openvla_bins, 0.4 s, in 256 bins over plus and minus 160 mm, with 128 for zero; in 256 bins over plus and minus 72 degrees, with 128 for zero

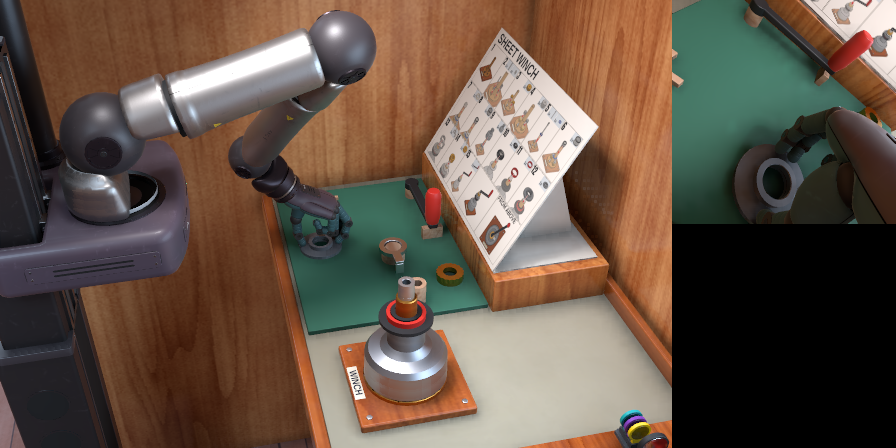R -31 26 1572, 5 82 58, 98 -15 13, 54, tips 15 12 125, 24 82 126, 6 81 125, -10 40 66, -21 39 59. Base. Camera 954, -3 -82 -57

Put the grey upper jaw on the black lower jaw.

128 128 128 128 128 128 118 129 132 128 128 124 128 128 123 128 128 128 128 128 128 128 128 128 128
